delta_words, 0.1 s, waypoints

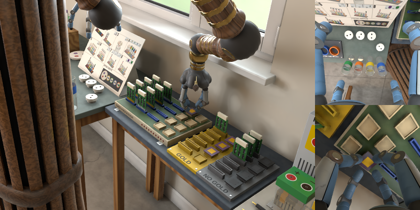R 190 750 1295, 0 100 0, -62 0 78, 39, tips 0 -29 179, 30 0 179, 0 29 178, -29 0 179. L -260 494 1533, 0 100 3, 100 0 -7, 195, tips 0 110 179, 110 0 179, 0 -110 179, -110 0 179. Base. Camera 791, 2 50 86, 100 -5 0

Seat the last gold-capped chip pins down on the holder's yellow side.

R down 6 tipaway 0 open 1t500500500i500500499m500499500r499500499 L right 0 tipaway 0 B500500500
